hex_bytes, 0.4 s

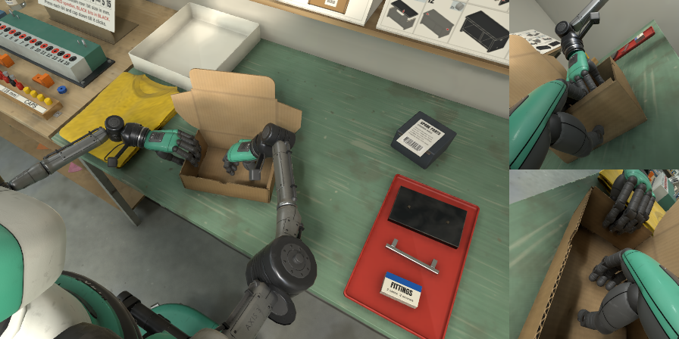R -83 820 537, 0 100 1, -92 -1 39, 45, tips 15 17 125, 21 76 126, 4 77 125, -13 77 121, -27 79 109. L -233 801 566, 56 82 -10, -81 57 17, 15, tips 16 -38 121, 21 -67 125, 4 -68 125, -12 -70 122, -27 -78 109. Base. Camera 838, -5 83 56, 100 6 0

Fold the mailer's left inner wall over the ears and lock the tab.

8008008008008008008BC7FA8067F480080080080080080080080080080080080080381982E7258147F8FF7800800800800800800800800800800800800800800800800800800
